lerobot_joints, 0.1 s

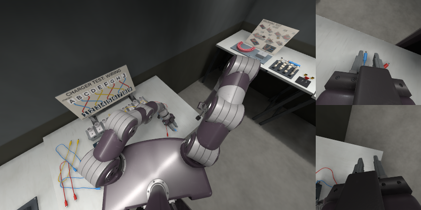R joints 37 38 18 126 0 -31 0, 368 -418 184, 38 -29 -88, -60 -80 0, 32. L joints -39 68 52 26 -126 -59 40, 292 -195 55, -53 -47 -70, -66 75 0, 32. Torso joints 846. Base. Camera 11 -13 907, 52 -8 -85, -15 -99 0
{"right_j1.pos": 36.5, "right_j2.pos": 38.3, "right_j3.pos": 18.1, "right_j4.pos": 125.9, "right_j5.pos": 0.2, "right_j6.pos": -31.0, "right_j7.pos": 0.4, "right_grip.pos": 34, "left_j1.pos": -38.5, "left_j2.pos": 68.0, "left_j3.pos": 52.0, "left_j4.pos": 26.0, "left_j5.pos": -125.5, "left_j6.pos": -59.1, "left_j7.pos": 40.0, "left_grip.pos": 34, "t1.pos": 845.6, "forward.pos": 0.0, "left.pos": 0.0, "turn_left.pos": 0.0}

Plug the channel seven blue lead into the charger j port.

{"right_j1.pos": 36.5, "right_j2.pos": 38.3, "right_j3.pos": 18.1, "right_j4.pos": 125.8, "right_j5.pos": 0.2, "right_j6.pos": -31.0, "right_j7.pos": 0.4, "right_grip.pos": 34, "left_j1.pos": -38.5, "left_j2.pos": 69.8, "left_j3.pos": 50.8, "left_j4.pos": 25.3, "left_j5.pos": -125.6, "left_j6.pos": -59.2, "left_j7.pos": 40.2, "left_grip.pos": 34, "t1.pos": 845.6, "forward.pos": 0.0, "left.pos": -0.1, "turn_left.pos": 0.0}
